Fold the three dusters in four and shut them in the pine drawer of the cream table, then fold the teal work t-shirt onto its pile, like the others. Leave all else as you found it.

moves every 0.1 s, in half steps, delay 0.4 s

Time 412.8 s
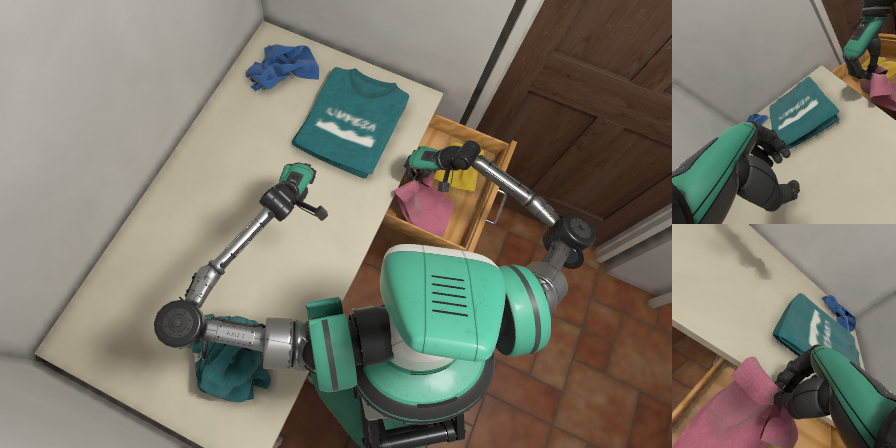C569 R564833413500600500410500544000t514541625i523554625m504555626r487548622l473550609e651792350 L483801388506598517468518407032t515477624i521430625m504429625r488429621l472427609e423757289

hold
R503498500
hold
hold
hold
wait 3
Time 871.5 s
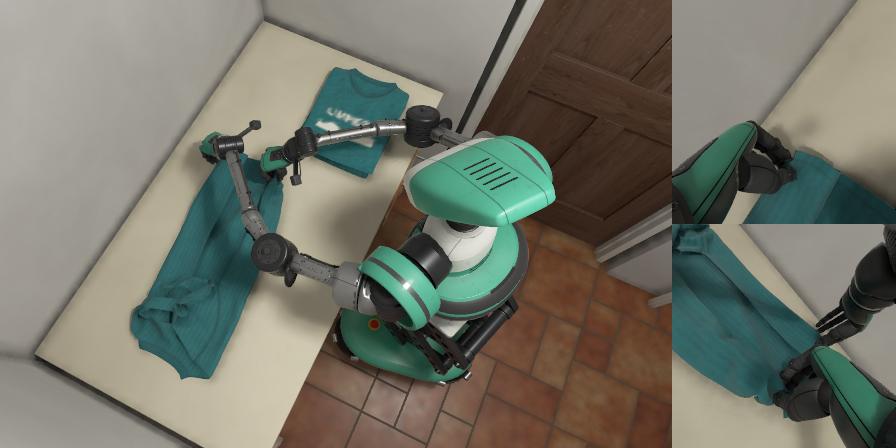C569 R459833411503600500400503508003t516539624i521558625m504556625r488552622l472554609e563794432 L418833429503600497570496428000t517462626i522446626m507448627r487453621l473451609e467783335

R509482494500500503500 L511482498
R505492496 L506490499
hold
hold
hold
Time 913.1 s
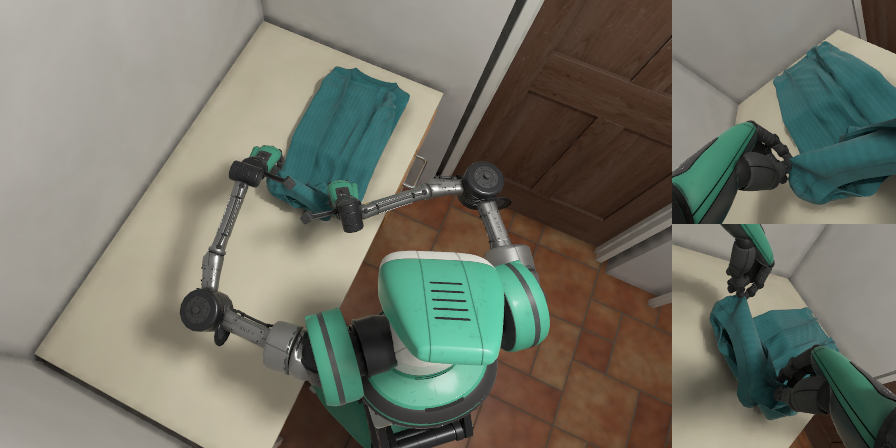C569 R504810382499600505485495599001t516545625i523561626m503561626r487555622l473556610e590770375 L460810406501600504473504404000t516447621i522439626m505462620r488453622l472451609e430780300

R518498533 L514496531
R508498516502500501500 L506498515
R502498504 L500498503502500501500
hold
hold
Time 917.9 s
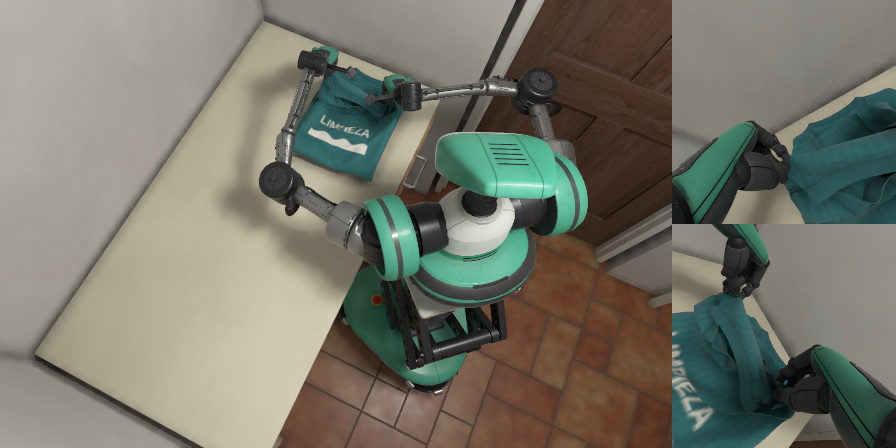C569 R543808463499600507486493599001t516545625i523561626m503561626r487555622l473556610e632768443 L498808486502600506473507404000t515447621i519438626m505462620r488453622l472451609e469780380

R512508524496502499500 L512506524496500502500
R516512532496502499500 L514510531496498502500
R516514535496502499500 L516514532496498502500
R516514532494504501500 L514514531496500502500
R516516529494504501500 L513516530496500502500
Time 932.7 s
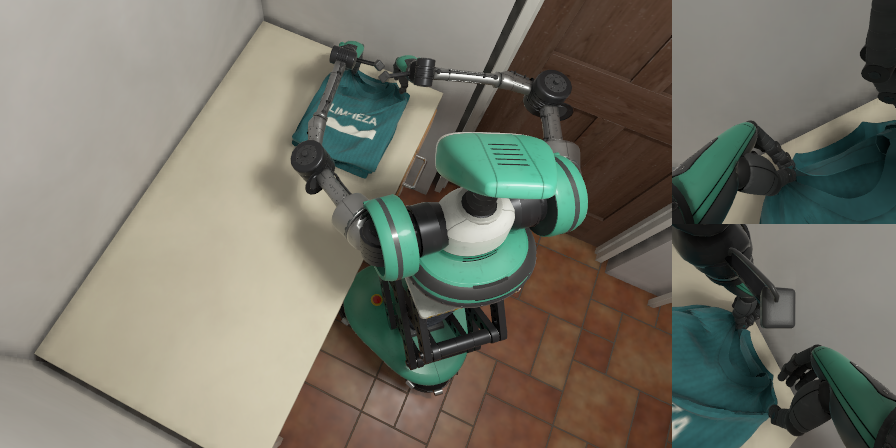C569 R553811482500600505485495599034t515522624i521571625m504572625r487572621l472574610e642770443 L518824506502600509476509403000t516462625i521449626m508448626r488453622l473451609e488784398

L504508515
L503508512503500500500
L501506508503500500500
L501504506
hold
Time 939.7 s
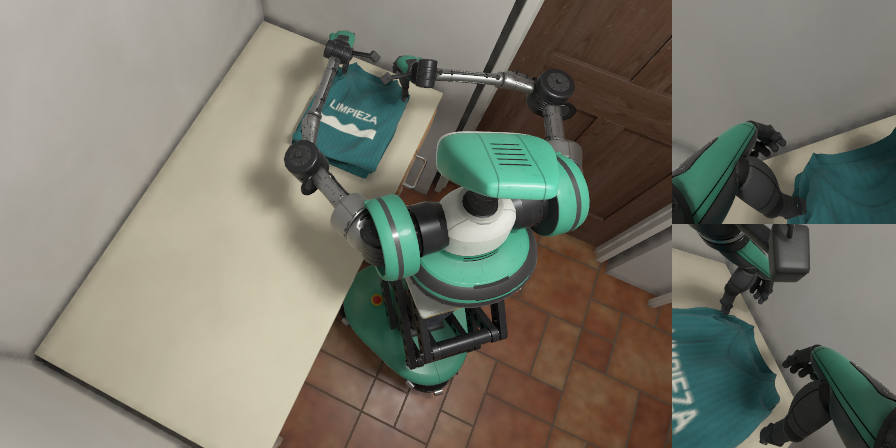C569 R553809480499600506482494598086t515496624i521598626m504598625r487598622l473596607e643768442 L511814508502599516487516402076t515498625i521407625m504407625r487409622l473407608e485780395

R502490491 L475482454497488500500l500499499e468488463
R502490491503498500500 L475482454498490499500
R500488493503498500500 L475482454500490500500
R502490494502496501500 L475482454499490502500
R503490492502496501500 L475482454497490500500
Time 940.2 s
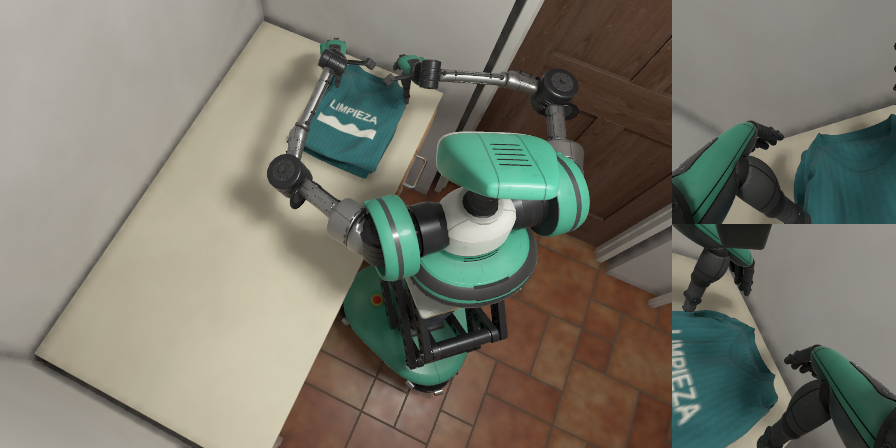C569 R553806478498600508479492597096t515488623i521606624m504606625r487607622l473601604e645767442 L504809494500599515498515401096t515512623i521394624m504394625r487394622l472396603e474780385

R503490492 L478482456497490500500
R500490493502498501500 L480486463498492499500
R499492494 L485488474498494499500
L492494487
hold
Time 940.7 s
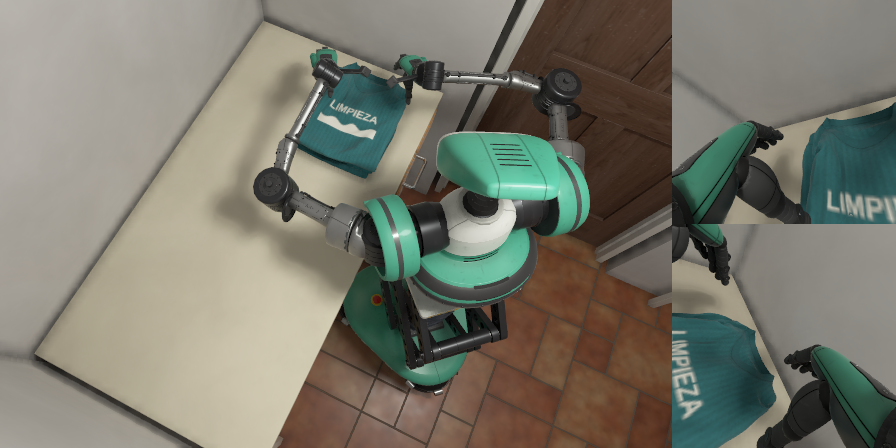C569 R554803476497600509477490597096t515488623i521606624m504606625r487607622l473601604e646767441 L498804483499599515506515401096t515512623i521394624m504394625r487394622l472399604e466777375

L500500500
hold
hold
B494500500
B483500500
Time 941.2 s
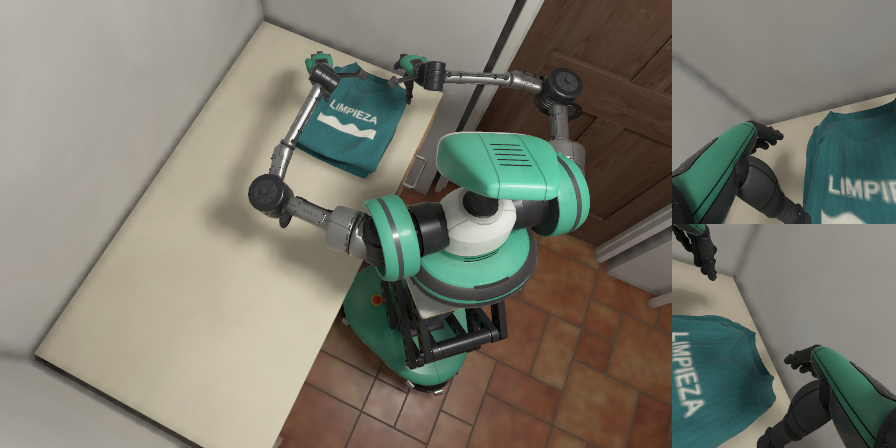C569 R554802475497599510476489596096t515488623i521606624m504606625r487607622l473601604e647766441 L494802477498599514510514402096t515512623i521394624m504394625r487394622l472399604e464776370

B470500500
R504492488 B459500501
B449500501
B442500500
B437500500
B435500501
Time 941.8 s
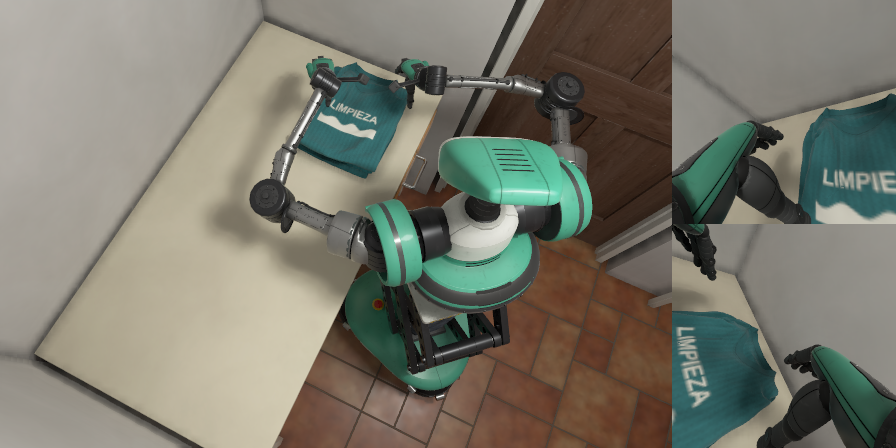C569 R555803470497600509476490597096t515488623i521606624m504606625r487607622l473601604e649766435 L496803471499599513510513401096t515512623i521394624m504394625r487394622l472399604e465776364

B435500501
B437500501
B442500500
B451500500
B461500500
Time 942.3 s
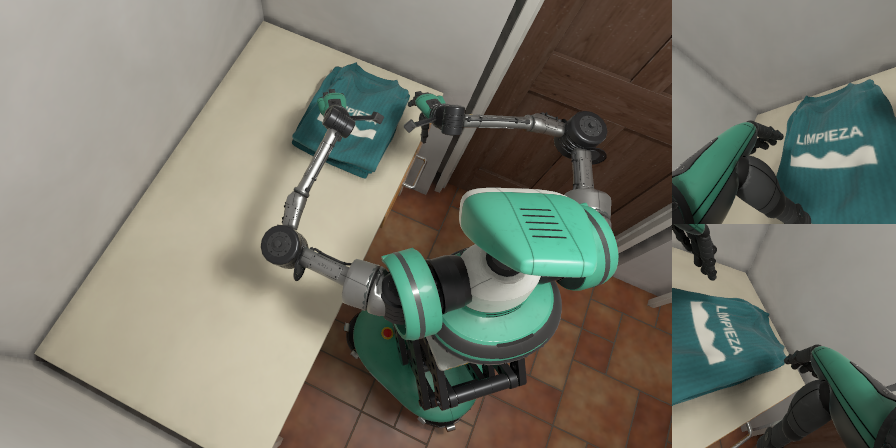C569 R563802443497599510476490596096t515488623i521606624m504606625r487607622l472602604e657766406 L503802444498599513511514401096t515512623i521394624m504394625r487394622l472399604e474776334

B472500501
B484500500
hold
hold
hold
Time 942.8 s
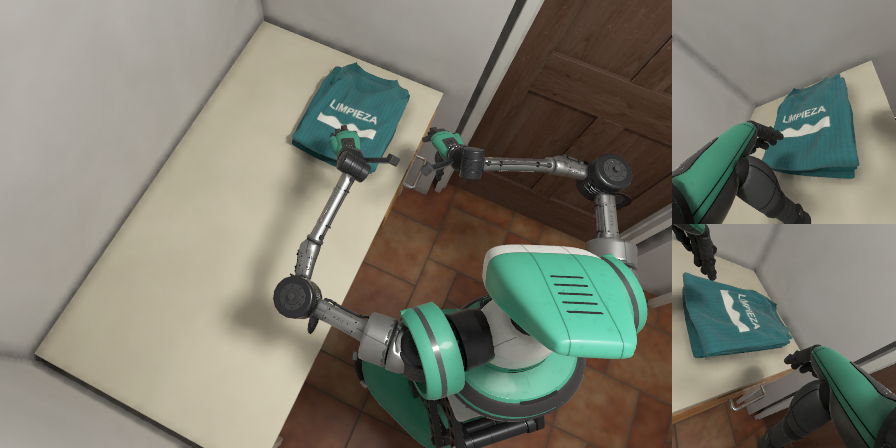C569 R572801411497599511476489596096t515488623i521606624m504606625r487607622l472602604e665766379 L512802412498599514511514402096t515512623i521394624m504394625r487394622l472398604e482776307

hold
hold
hold
hold
hold
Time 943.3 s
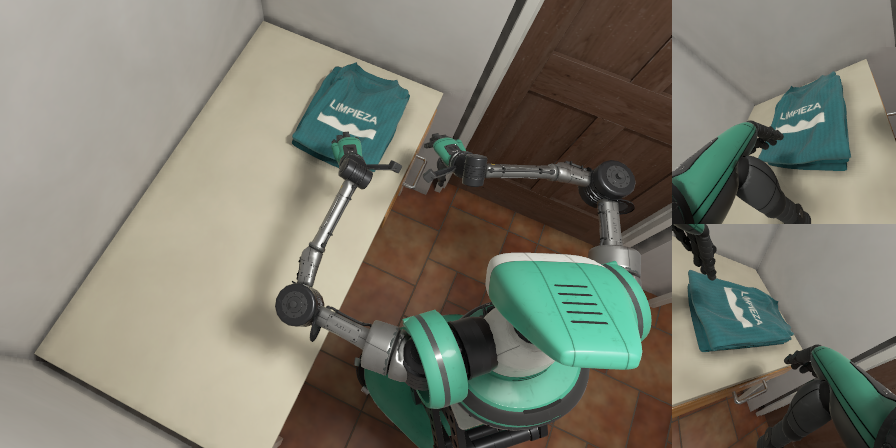C569 R573802408497599510476489596096t515488623i521606624m504606625r487607622l472602604e666766375 L513802410498599513511514402096t515512623i521394624m504394625r487394622l472398604e483777303

hold
hold
hold
hold
hold
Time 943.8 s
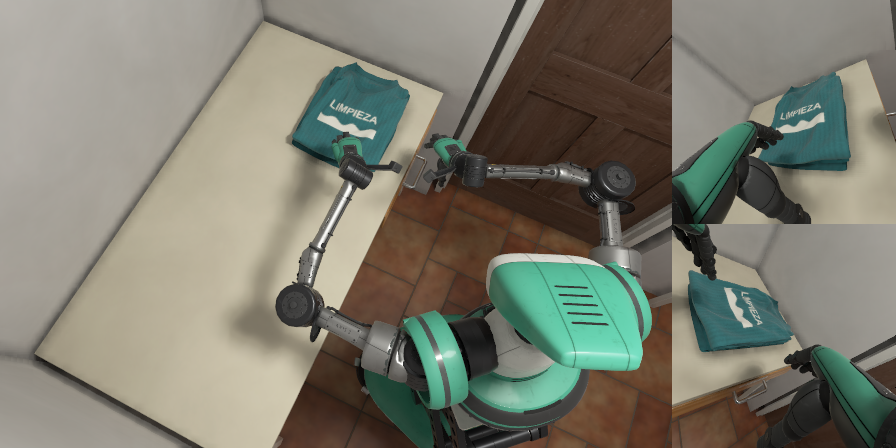C569 R573802408497599510476489596096t515488623i521606624m504606625r487607622l472602603e666766375 L513802409498599514511514402096t515512623i521394624m504394625r487394622l472398604e483776303

hold
hold
hold
hold
hold
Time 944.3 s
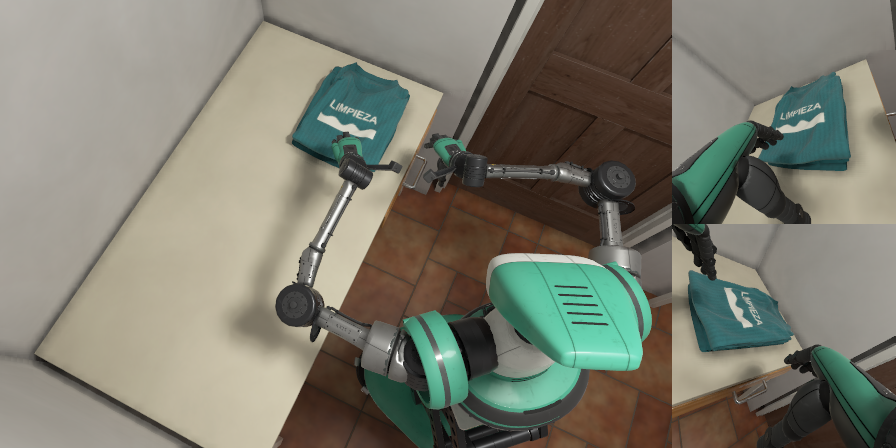C569 R573802408497599510476489596096t515488623i521606624m504606625r487607622l472603603e666766375 L513802409498599514511514402096t515512623i521394624m504394625r487394622l472398603e483776303

hold
hold
hold
hold
hold
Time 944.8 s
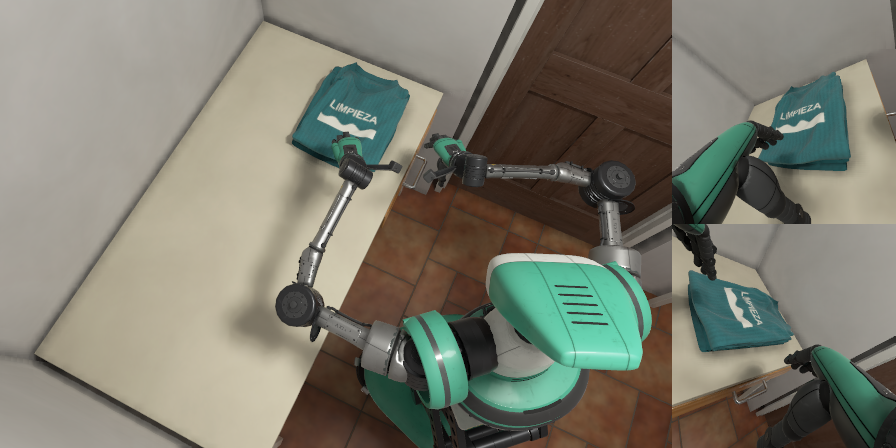C569 R573802408497599510476489596096t515488623i521606624m504606625r487607622l472603603e666766375 L513802409498599514511514402096t515512623i521394624m504394625r487394622l472398603e483776303

done
